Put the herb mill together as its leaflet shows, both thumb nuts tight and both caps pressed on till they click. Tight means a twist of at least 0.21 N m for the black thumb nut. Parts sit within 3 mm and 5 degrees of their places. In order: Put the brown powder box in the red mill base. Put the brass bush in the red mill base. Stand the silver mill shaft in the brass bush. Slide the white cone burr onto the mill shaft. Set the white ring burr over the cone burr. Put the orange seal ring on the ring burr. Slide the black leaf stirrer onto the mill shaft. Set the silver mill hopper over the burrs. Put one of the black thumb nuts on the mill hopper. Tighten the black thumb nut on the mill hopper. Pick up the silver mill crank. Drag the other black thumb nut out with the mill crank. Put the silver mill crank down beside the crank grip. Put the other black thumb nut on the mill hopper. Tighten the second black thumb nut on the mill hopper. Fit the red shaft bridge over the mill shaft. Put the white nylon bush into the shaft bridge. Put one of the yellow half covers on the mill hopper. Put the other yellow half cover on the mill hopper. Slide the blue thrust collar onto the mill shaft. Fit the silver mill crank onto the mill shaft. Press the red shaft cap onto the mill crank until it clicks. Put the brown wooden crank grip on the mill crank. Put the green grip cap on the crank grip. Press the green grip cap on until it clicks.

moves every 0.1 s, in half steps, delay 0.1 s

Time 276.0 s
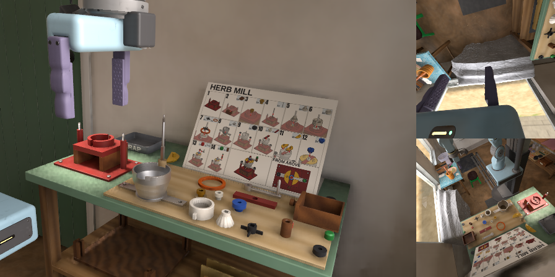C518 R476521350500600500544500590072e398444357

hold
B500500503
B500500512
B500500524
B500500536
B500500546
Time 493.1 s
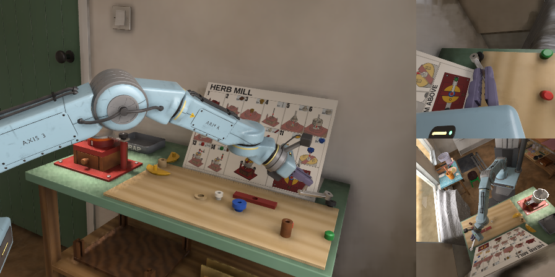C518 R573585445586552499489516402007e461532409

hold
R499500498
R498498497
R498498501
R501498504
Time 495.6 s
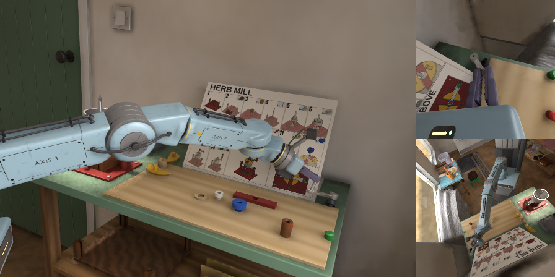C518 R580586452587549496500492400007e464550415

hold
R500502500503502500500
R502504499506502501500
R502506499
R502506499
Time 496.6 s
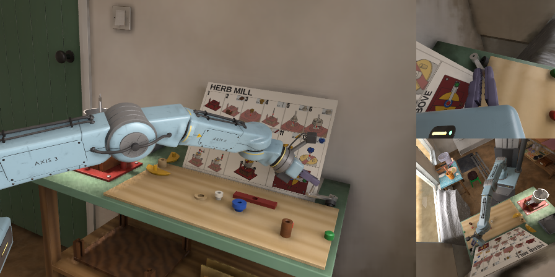C518 R580588452587549497499495400007e465550415

R496502498
R496502498
R494504499
R496500498
R500498497
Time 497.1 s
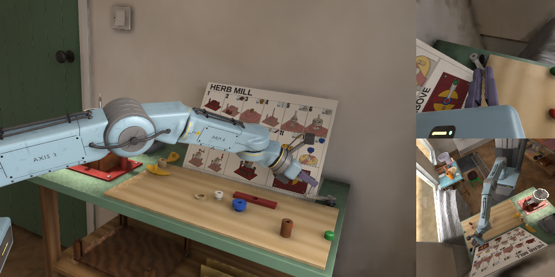C518 R579588452587549497499495400007e464547414

R500496497
R500496497498502501500
hold
R499498498497502500500
R498496497499504498500
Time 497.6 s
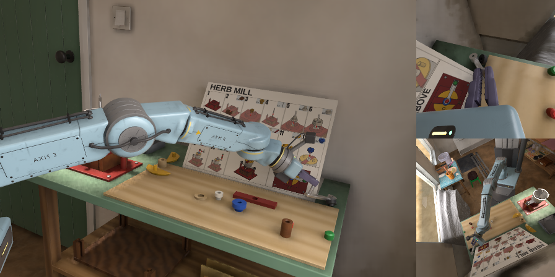C518 R579588451587550496498494400007e464547414

R499496498
hold
R500498500
hold
hold
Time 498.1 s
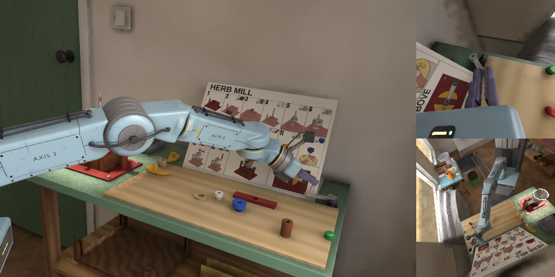C518 R578587451587549494497494400007e464547415

R501500502
R502500503
R502500506
R503502508
R505504506
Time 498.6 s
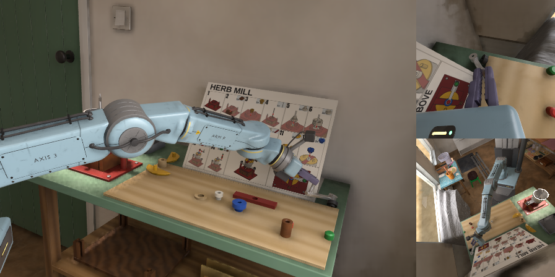C518 R579587452587549494497494400007e464548415

R504504505
R501504502499500498500
R500506500
R500506500
R501504502
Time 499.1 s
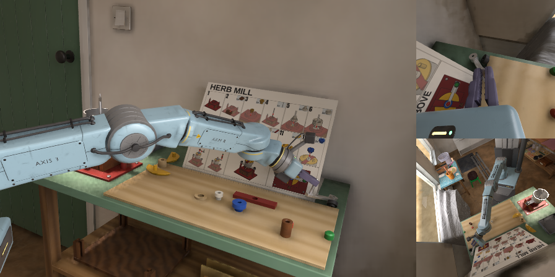C518 R579588452587549494497493400007e464551416

R501504502
R500504500
R500504500
R500504500
hold
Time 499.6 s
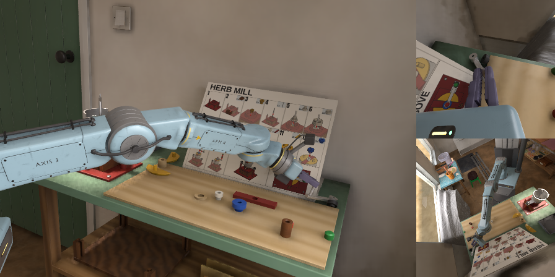C518 R580589453587548494497494400007e464552416

hold
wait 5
R499490498
R499476498
R500464500
R497466500500502500500
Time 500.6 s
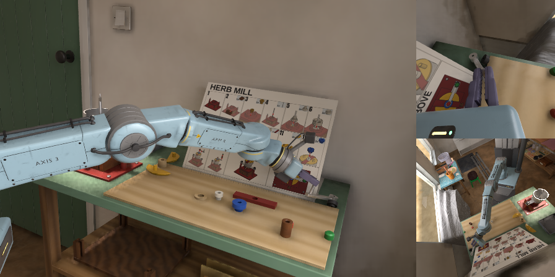C518 R579587452587549494497493400007e464551416

R491472494501508494500
R481480487500518490500
R472496481499526486500
R468508476500530483500
R466514477500532480500e477488529
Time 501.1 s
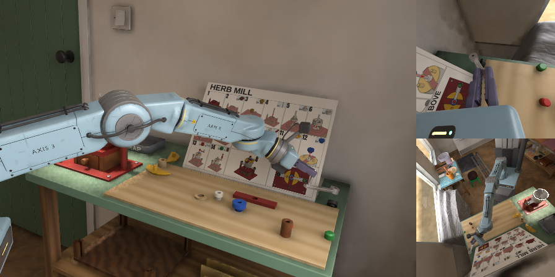C518 R576581450589543483484494401007e461543419

R466520477500532480500
R468528479500532480500
R470532479500530483500
R475530483499524486500
R482522488500518490500
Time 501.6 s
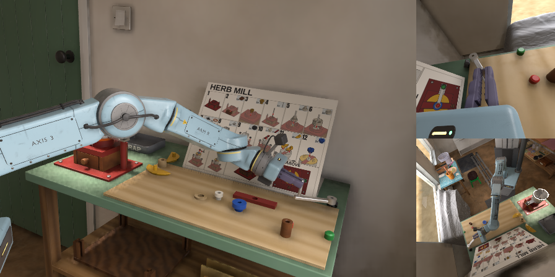C518 R567588444586528458456500410007e456544428

R489514495499510496500
hold
hold
hold
hold
hold
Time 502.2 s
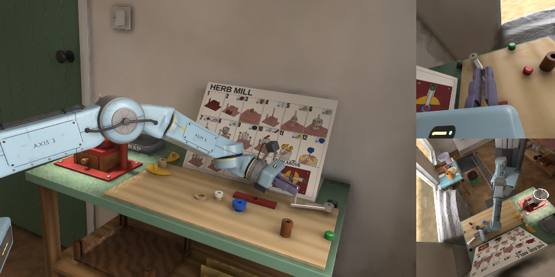C518 R564591442584524451449502414007e455547431

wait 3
R499508498
R499514498498498501500
R499514498
R500510500
hold
hold
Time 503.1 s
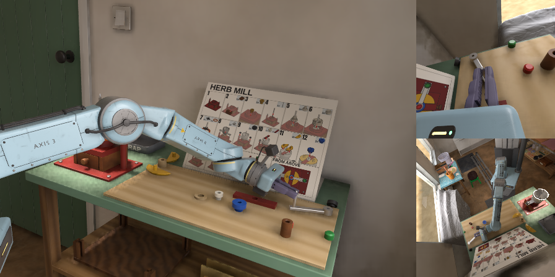C518 R564593442584524452450501413007e456548431

hold
hold
hold
hold
hold
hold
R500502500
R500504500
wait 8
R500502500500500500515
R500502500500500500511
R500500500
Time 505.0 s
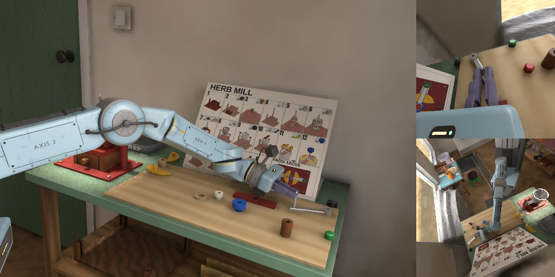C518 R564594442584524452450501413007e456549431

hold
hold
hold
R498500497
R495500494500498500500
R500498493501488502500
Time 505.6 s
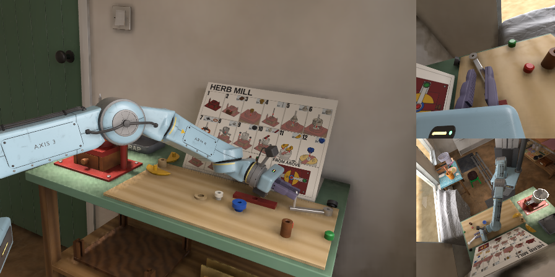C518 R564594442584524451450501413018e456548431

R503500493500480503500
R504500495501476504500
R504502499502472506500
R504500499501472504500
R504500499501474504500
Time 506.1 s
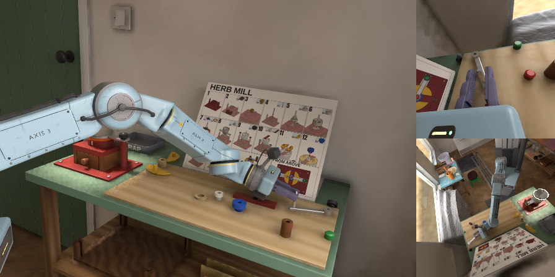C518 R564594441591527468467500406018e454538427

R506500501501474504500
R506500501501474504500
R501502502501484504500
hold
R501500502
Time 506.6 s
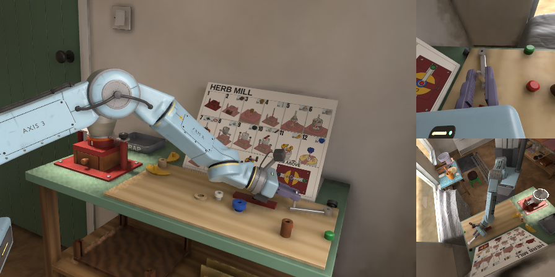C518 R565594441594531488488500401018e455532422

hold
hold
R500500503
R502500506
R503500508
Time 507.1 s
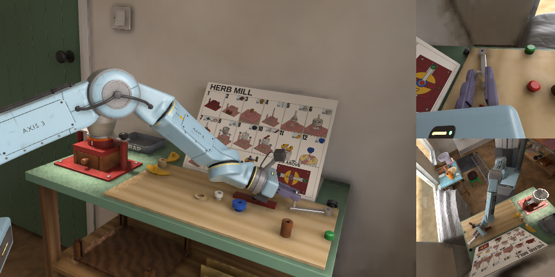C518 R566594441594531489488500401018e455532422

R502500506
hold
R501500502
R502500499500500500482
hold
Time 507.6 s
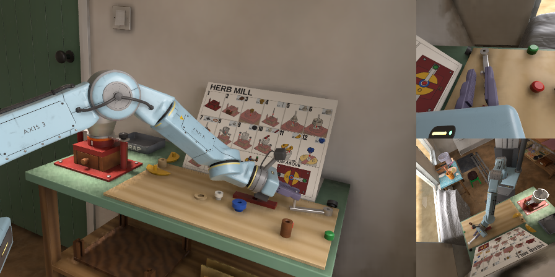C518 R566594442594531489488500401018e455533422

R500500500
hold
hold
hold
R500488500
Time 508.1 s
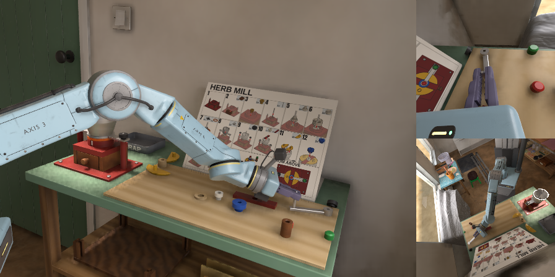C518 R566594442594531489488500401007e455533422

R500474500
R502464503500498500500
R509466509498496501500
R521474522493488507500
R530482535489482513500
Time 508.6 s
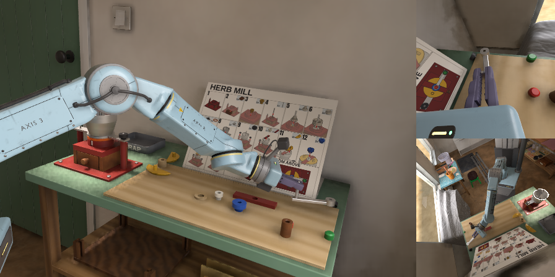C518 R567587444594532491491498400007e454529421

R533488538489482513500
R530492535491482511500
R529494533490482510500
R526498533490484510500
R525504531491484509500
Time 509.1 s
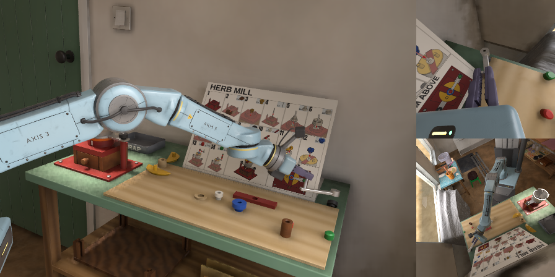C518 R576584454591542503508489401007e459537418

R518512519495488506500
R509520509
R502522503498498501500
R500522500
R499514498
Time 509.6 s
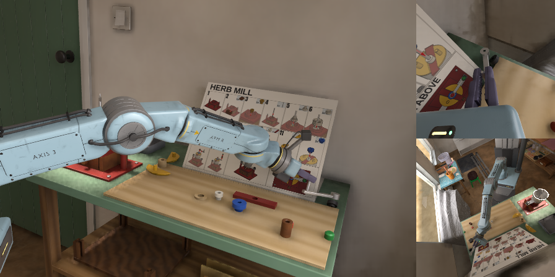C518 R579589457588546507515486402007e463547416

R498506501
hold
hold
R503506500500500497500
R506512501
R503512500
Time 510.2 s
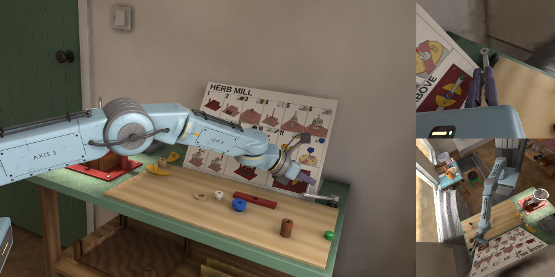C518 R579590457589546507515486402007e463548416

R502508499
R500504500
R500506500
R500506500
hold
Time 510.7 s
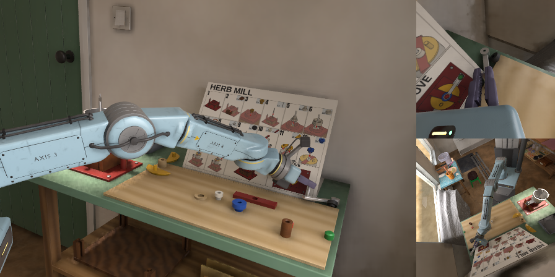C518 R579592457589545507515486402007e464549417

R499504498
R499504498
hold
hold
hold
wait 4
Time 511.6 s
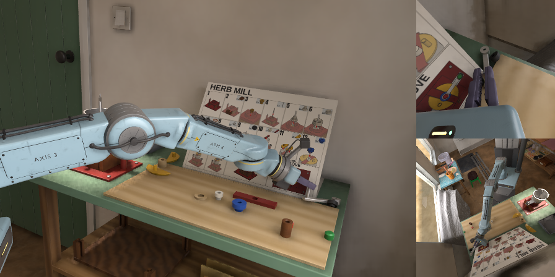C518 R579593457589545507515486402007e464550417

R499498498500500503500
R497494500499500506500
R496492501497498507500
R497492502499498506500
hold
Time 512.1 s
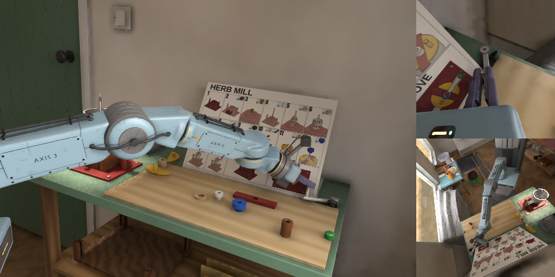C518 R579592457587548508517485402007e464549416

R500498500
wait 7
R500502500
R502502499
R500502497
R499502496
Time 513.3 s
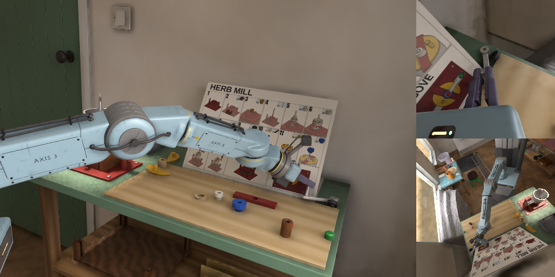C518 R579592457587549508517486402007e464549415

R498502497
R496502498
R496500498
R496500498500502500500
hold
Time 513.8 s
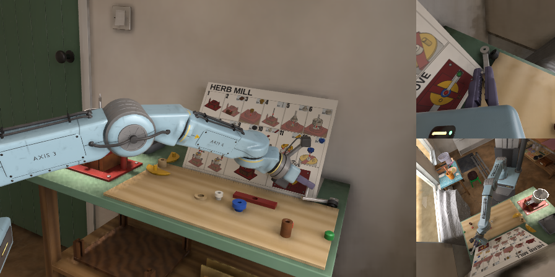C518 R578592457587549508517486402007e464547415

R500496500
R500494500
R499494498
R500494500
R500494500500502497500
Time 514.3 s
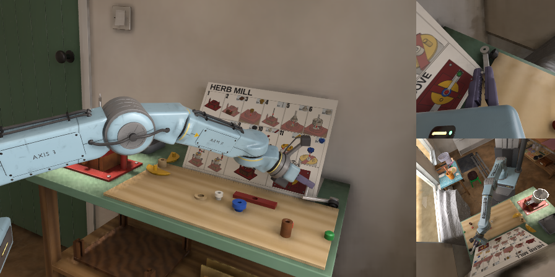C518 R578592456587549507516486402007e464546415

R499498498502502496500
R496500498502502496500
hold
hold
hold
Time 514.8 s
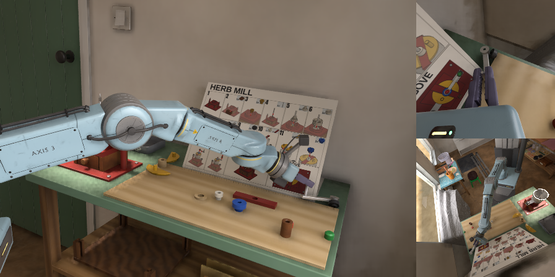C518 R577591456588546506514487402007e463545416

hold
R501500502
R502500503
R504502505
R504502505
R504502505499502498500
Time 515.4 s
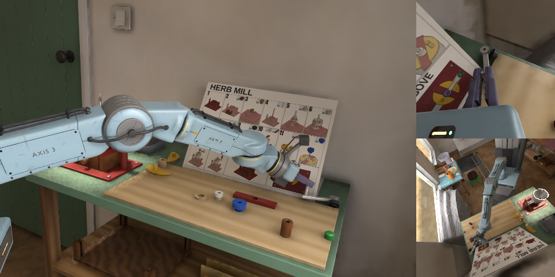C518 R578591457588546506514486402007e463546416

R504502505497504500500
R502504506497504500500
R502504503
R501502502499502498500
hold
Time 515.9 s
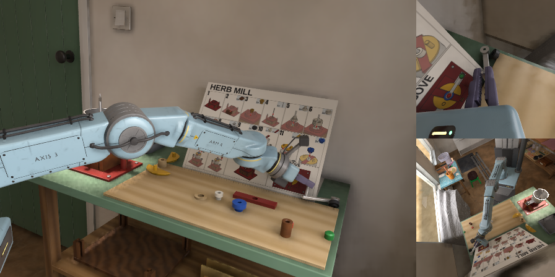C518 R579592458589546503512485402007e463550418

hold
hold
R500498500500502503500
R502498499501502504500
R500500497505504504500
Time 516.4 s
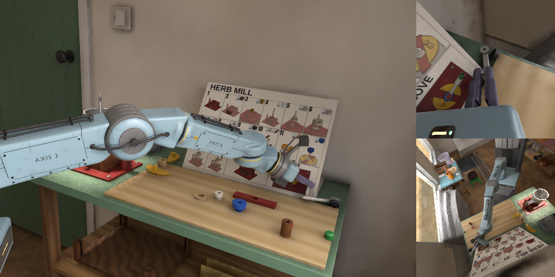C518 R579592458589546502510484402007e463551418

R499500498507508503500
R499500498508508501500
R499502498508508501500
R498498497507506500500
R497498500506506501500
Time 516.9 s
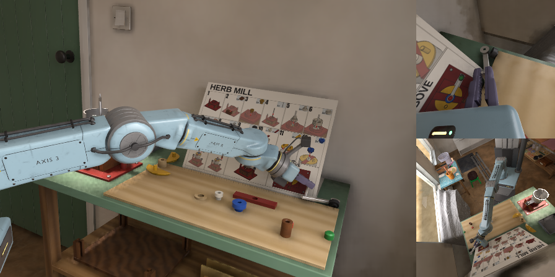C518 R579592457587549500505490401007e464553418

hold
hold
hold
hold
hold
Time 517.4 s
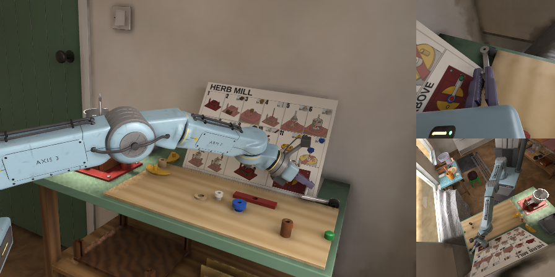C518 R578592457587549498502493400007e463552419

hold
R500500500507504500500
R497500500512510499500
R496500501512512499500
R497500502512510499500
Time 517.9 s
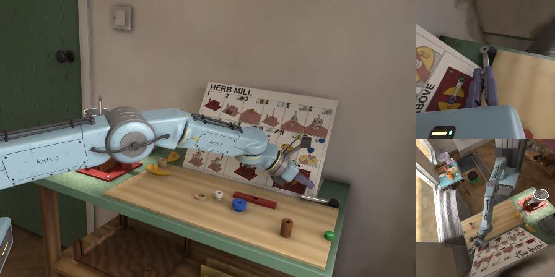C518 R578592457587549498498498400007e463552419

R499500498509508499500
R499500498508506497500
R499500498506506495500
R499498498506506495500
R499498498504506495500
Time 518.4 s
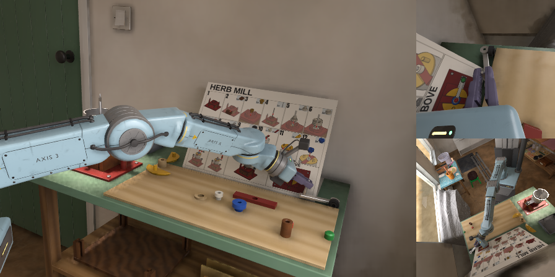C518 R578592457588547495491507401007e462552420

R499498498504506495500
R500500500504506495500
R499500498504506495500
R500498497502502499500
R502492496496498505500
